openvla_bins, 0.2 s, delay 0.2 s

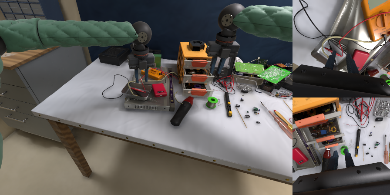R 307 -121 655, 2 77 64, 100 4 -9, 20. L -22 -86 705, 0 77 63, 98 -13 15, 32. Camera 1232, 0 -77 -64

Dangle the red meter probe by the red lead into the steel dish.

126 127 128 129 121 122 56 128 122 123 128 128 128 74
